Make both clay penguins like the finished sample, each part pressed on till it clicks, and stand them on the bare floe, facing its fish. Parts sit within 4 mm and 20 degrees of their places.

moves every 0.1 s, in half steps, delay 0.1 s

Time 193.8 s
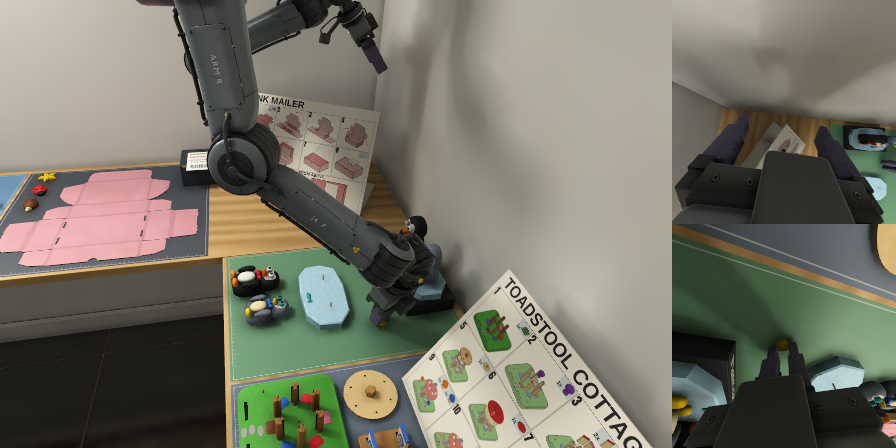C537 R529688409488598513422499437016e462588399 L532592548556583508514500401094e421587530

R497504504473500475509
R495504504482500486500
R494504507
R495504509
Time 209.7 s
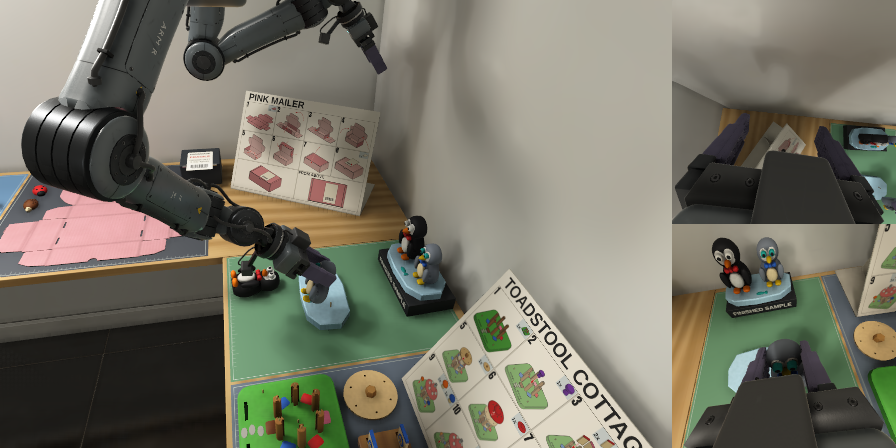C537 R503659414582555517522497402045e432565358 L532592548556583508514500401094e421587530

R510496502511502466500
R503500501507500481500
R502500499502500490500
hold
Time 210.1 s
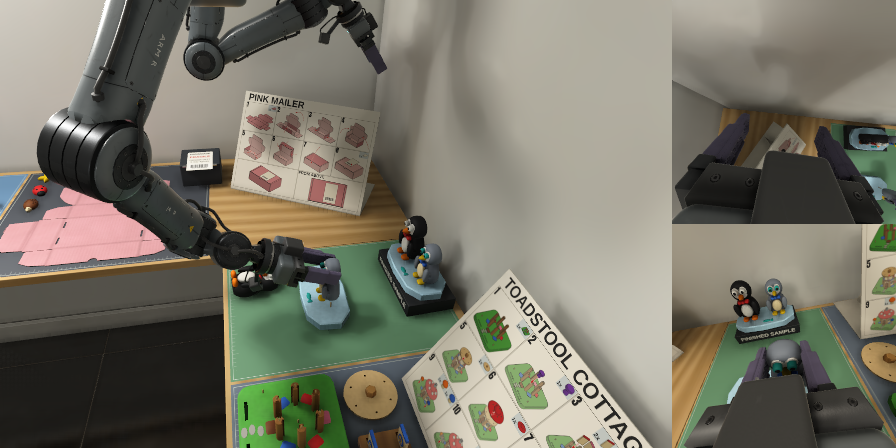C537 R505658415592535520521499402045e430570365 L532592548556583508514500401094e421587530

hold
hold
hold
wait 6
R499512498
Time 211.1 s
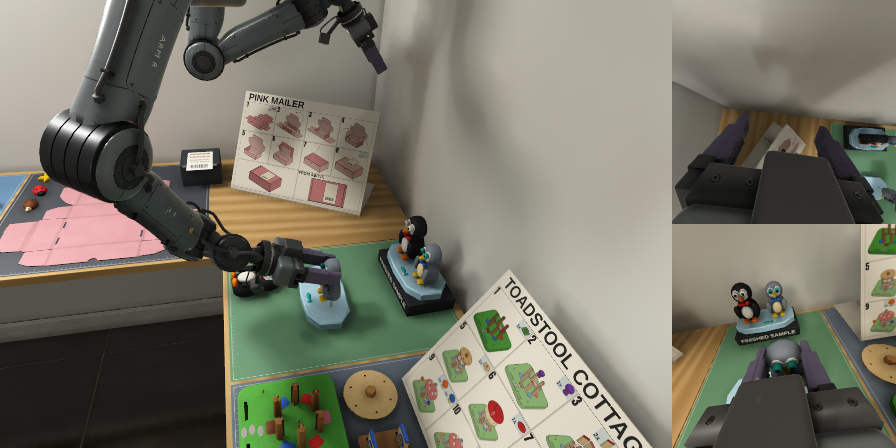C537 R505658415592534519521499402045e430570366 L532592548556583508514500401094e421587530

R499526498
R500522500
R501514502
R500510500
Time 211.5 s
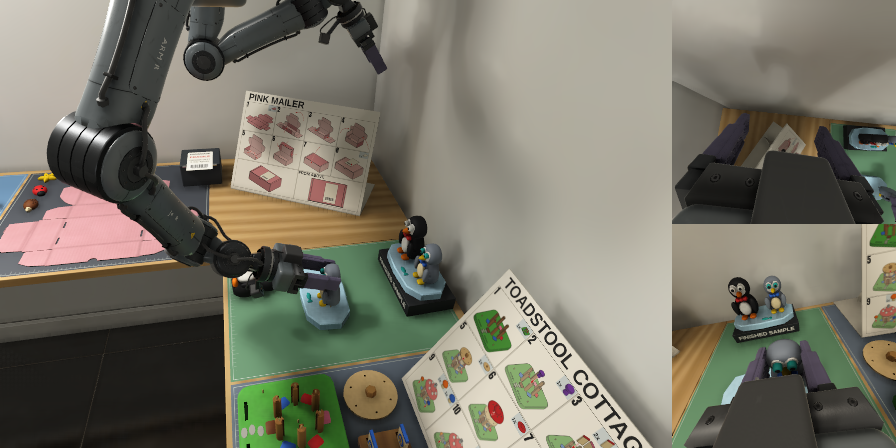C537 R505662415592534519521499402045e430573369 L532592548556583508514500401094e421587530

R500506500
R500506500
R500508500
R497508499
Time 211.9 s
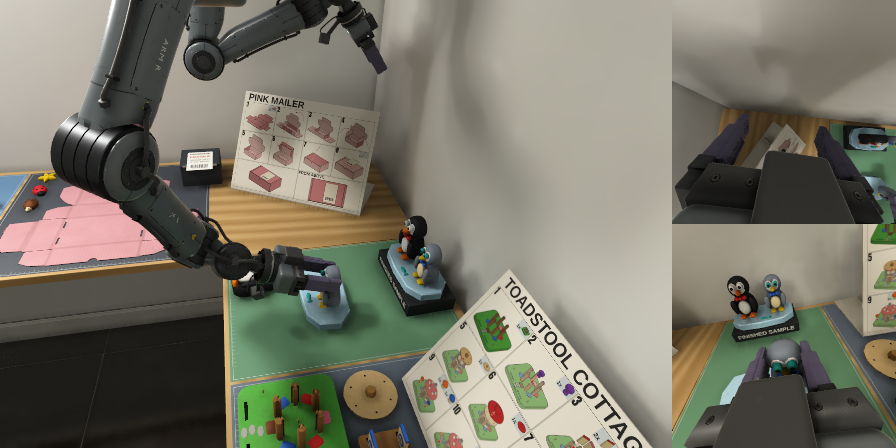C537 R506663415592533519521499402045e430573370 L532592548556583508514500401094e421587530

hold
hold
R496494500
R496480500
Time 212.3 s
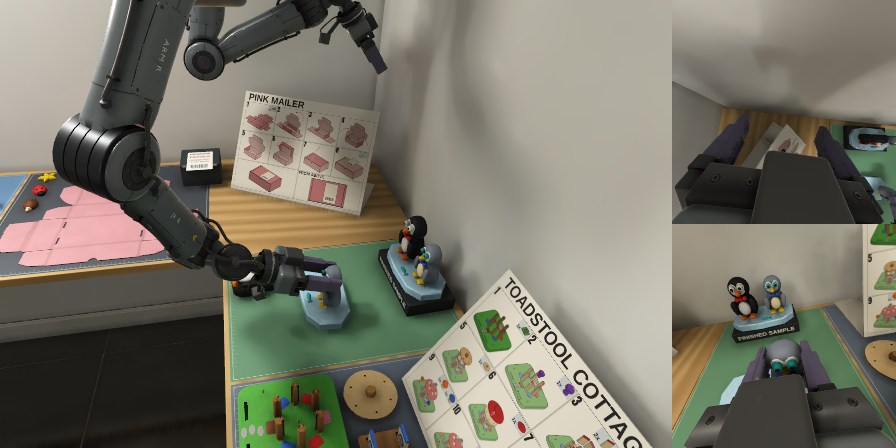C537 R505663415592533519521499402045e430573369 L532593548556583508514500401094e421587530

R497474499
R500478500
R501488502
hold
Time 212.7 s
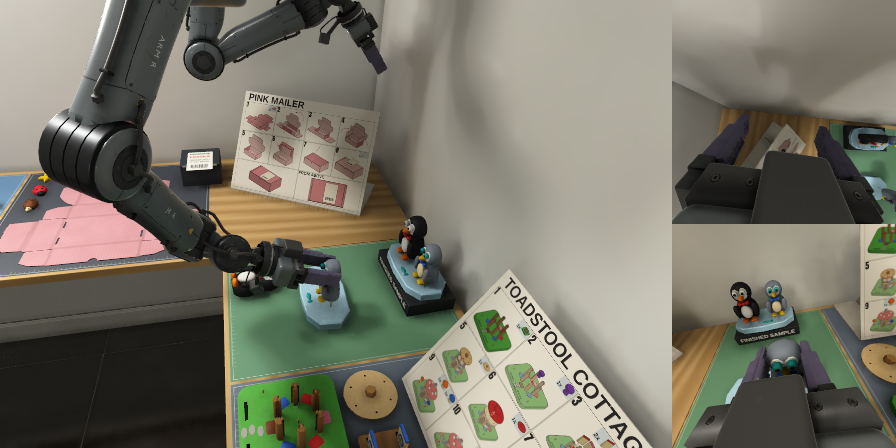C537 R505658415592534519521499402045e429570365 L532592548556583508514500401094e421587530

hold
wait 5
R499514498500500496500
R497526499502500490500
R499522503e506522531
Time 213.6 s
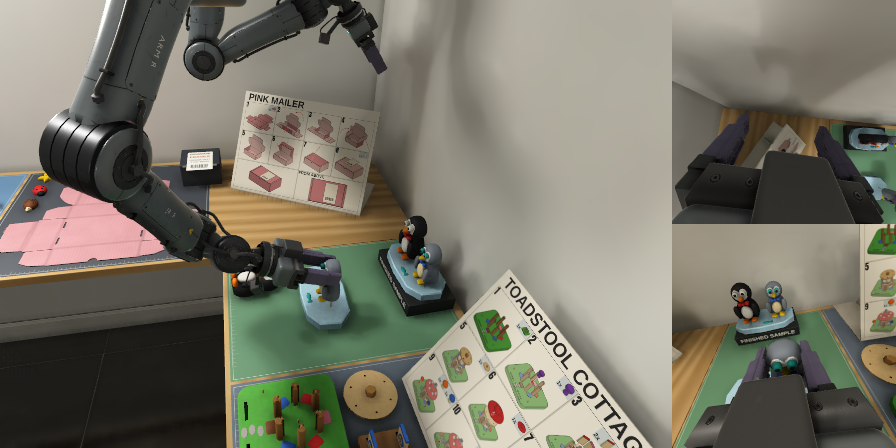C537 R505660414593531519521499402045e429573370 L532592548556583508514500401094e421587530

R501512502499502498500
R501508497
R499506498500500500500
R500506500
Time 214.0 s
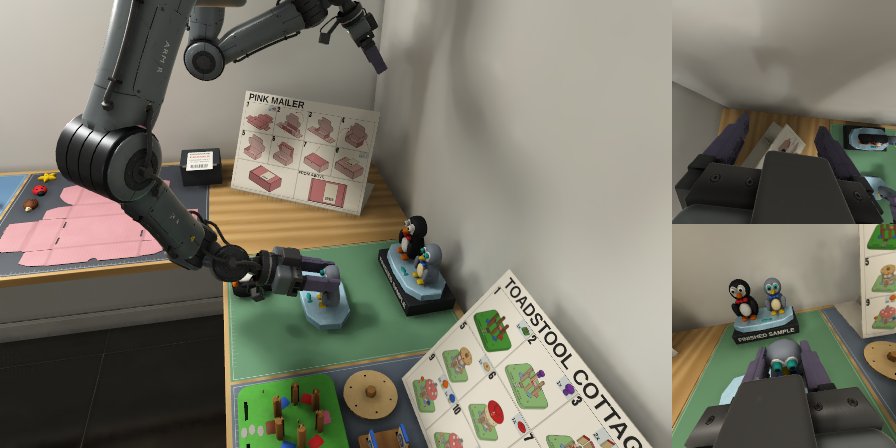C537 R505663415594529519520499402045e430574372 L532592548556583508514500401094e421587530

hold
hold
hold
R500508500
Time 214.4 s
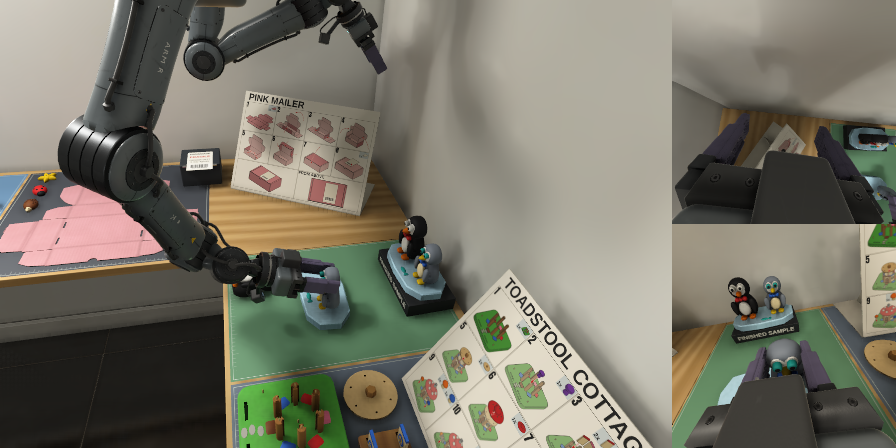C537 R505664415594529519520499402045e430575372 L532592548556583508514500401094e421587530

R500514500
R500514500
R500512500
R500508500
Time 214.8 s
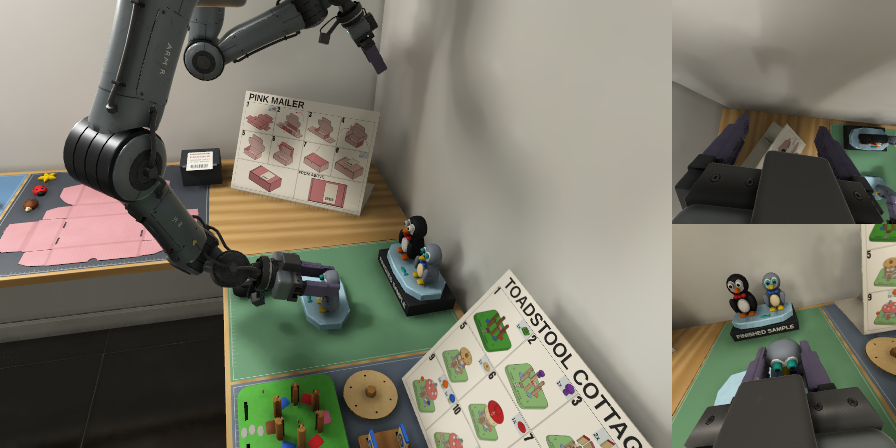C537 R505667415594529519520499402045e430576375 L532592548556583508514500401094e421587530

R500506500
hold
hold
R498504501500500500512
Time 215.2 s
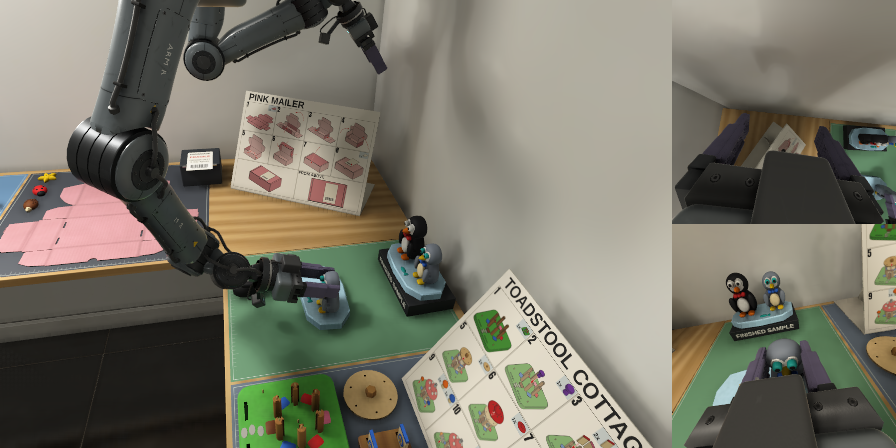C537 R505667415594529519520499402045e430577376 L532592548556583508514500401094e421587530

hold
hold
hold
hold
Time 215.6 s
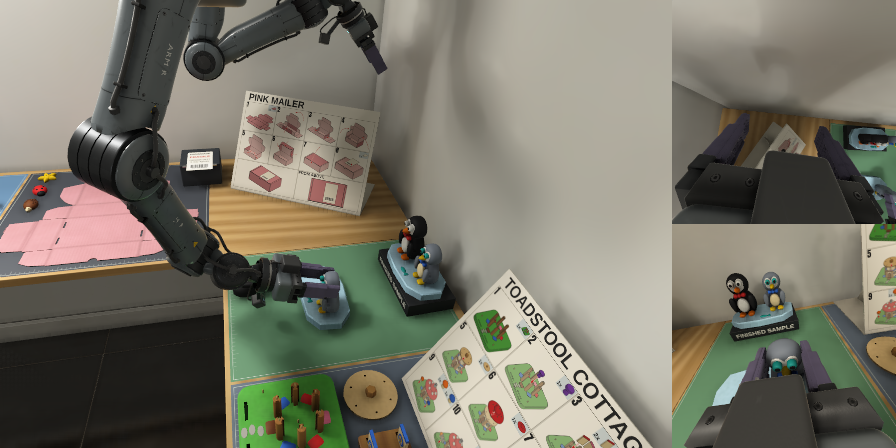C537 R505667415594529519520499402057e430577377 L532593548556583508514500401094e421587530

hold
R499498498
R488494497
R473490495
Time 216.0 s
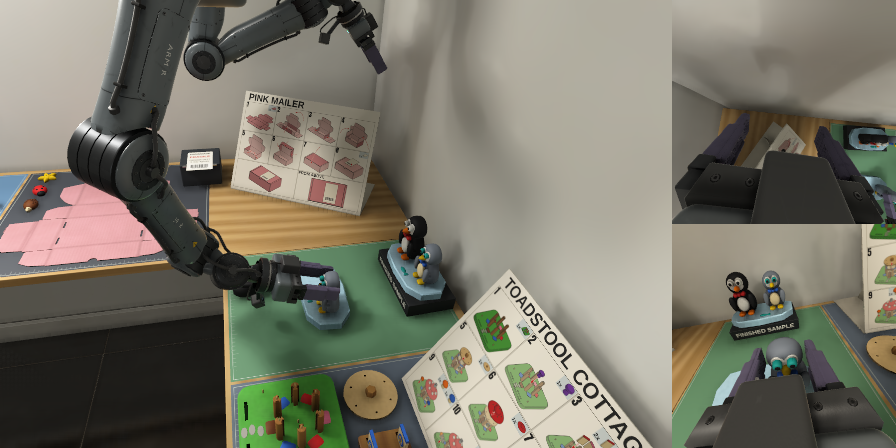C537 R504667414594529519520499402057e430576376 L532592548556583508514500401094e421587530

R456484492
R449480491498500505511
R461494501495500522500
R476510514490500544500
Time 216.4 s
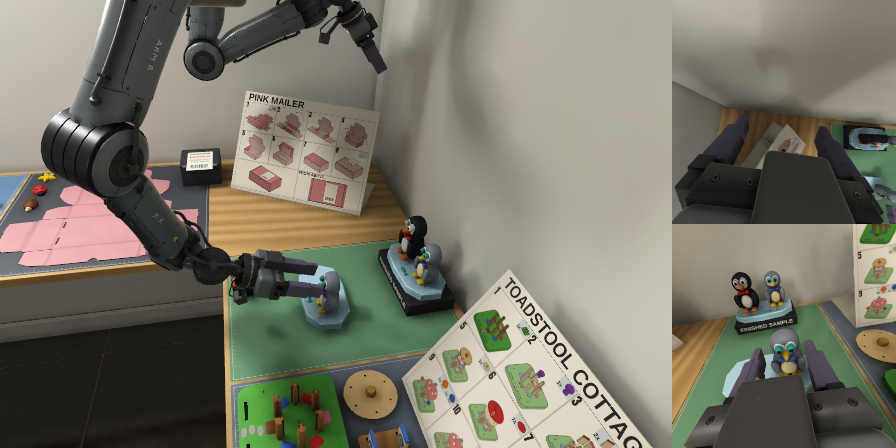C537 R495664413592533519520498402057e426573373 L532592548556583508514500401094e421587530

R479518525485500567500e524458425
R469522532483498581500e535464433
R463522535483498585500e540478454
R462518536483498585500
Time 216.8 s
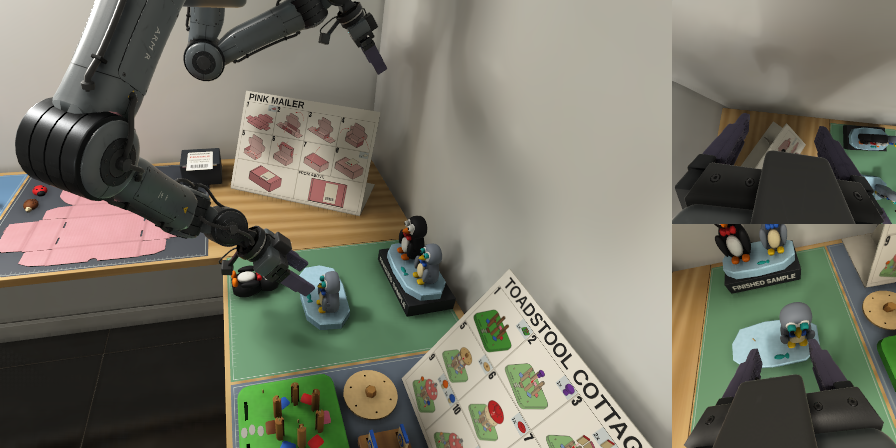C537 R489668419563577512522498402068e430565358 L532593548556583508514500401094e421587530

R465512530484498574500
R472508524487498561500
R473508524488500554500e469536557
R473508524487500552500e434554604
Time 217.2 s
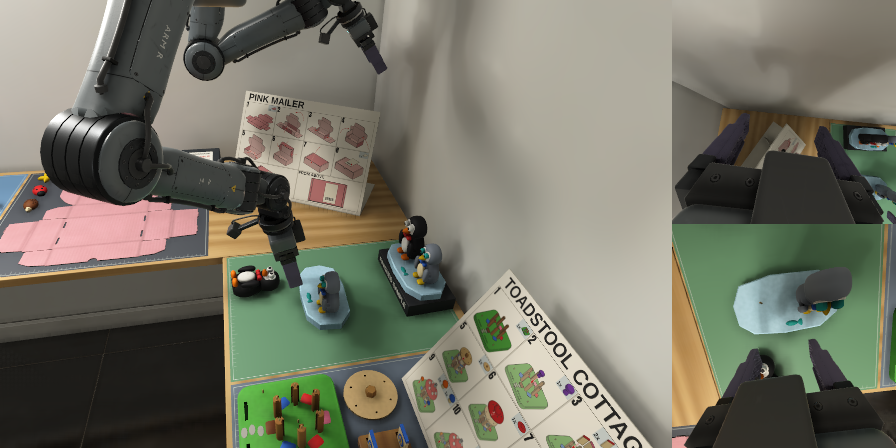C537 R481670426512599501525498403068e433568361 L532592548556583508514500401094e421587531

R466510527488500554500e433562644
R469508528491500551500
R469508532492502544500
R469510537494502534500
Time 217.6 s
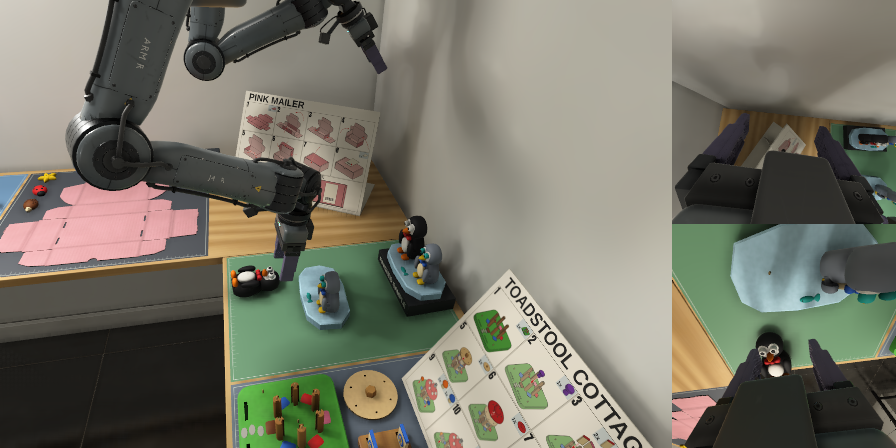C537 R474672432475597493526499404068e422579392 L532592548556583508514500401094e421587531

R480508527496500520500
R490506516
hold
hold
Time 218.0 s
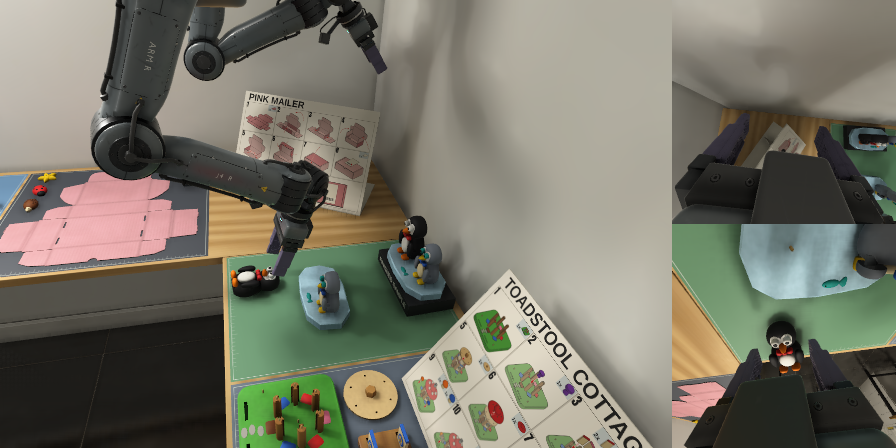C537 R471673435467594491527500404068e423581398 L532592548556583508514500401094e421587530

hold
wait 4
R493524503500496500500
R486546504500492500500
R484550499500492500500
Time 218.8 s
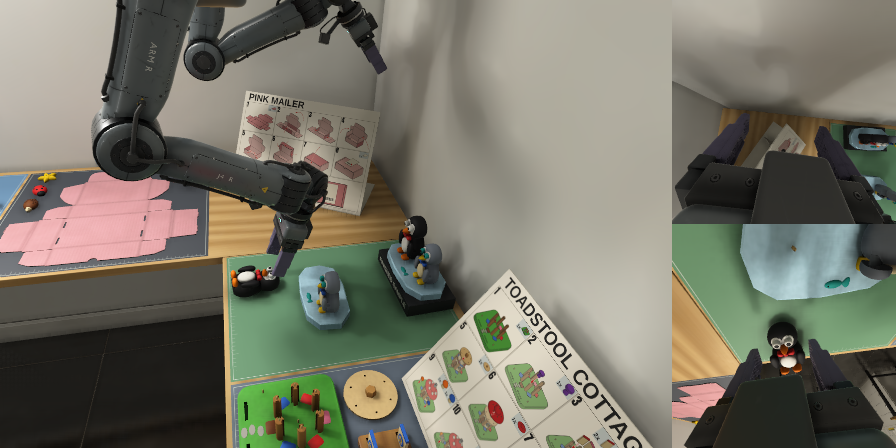C537 R470677436467594490528500404068e427582396 L532592548556583508514500401094e421587531

R485546496
R487538495
R489528496
R495516498
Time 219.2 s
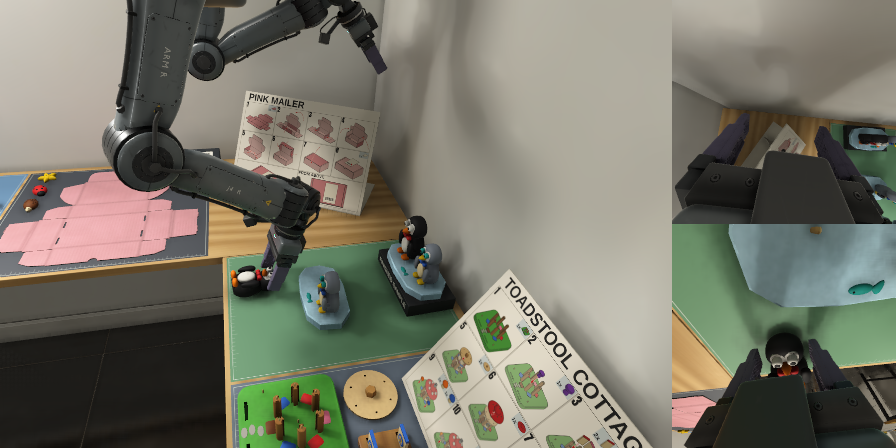C537 R467686435467594489531500405068e432583393 L532592548556583508514500401094e421587531

hold
hold
R500500500500500500460
R498500501500500500460
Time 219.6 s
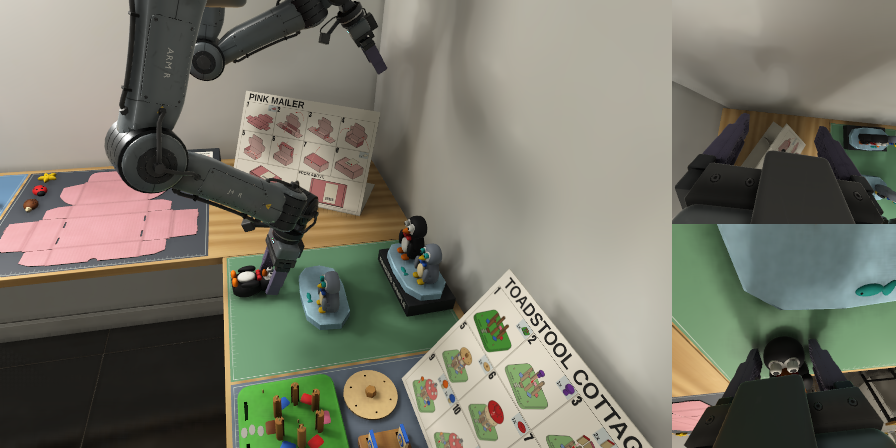C537 R466688435467594489531500405068e432583393 L532592548556583508514500401094e421587530

R499500503500500500460
R500500500500500500460
R500500500500500500460
R500500500500502500490
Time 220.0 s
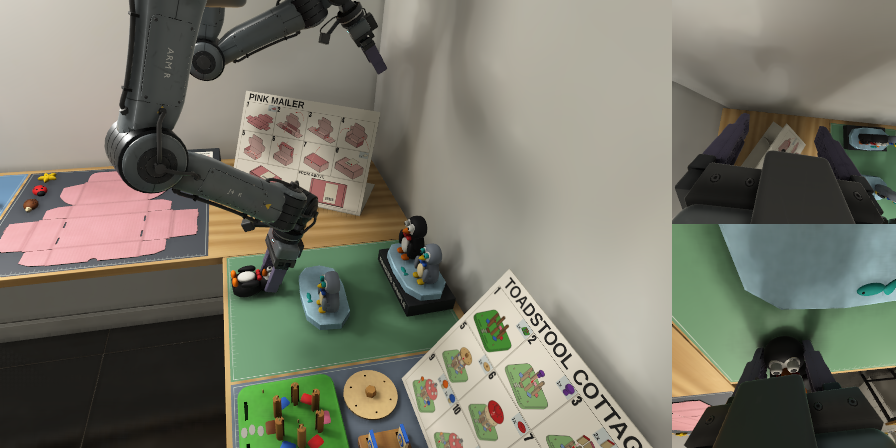C537 R466688435467594489531500405051e432583393 L532592548556583508514500401094e421587530

R500500500500500500490
R500500500500500500490
hold
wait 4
R502474499503500488500
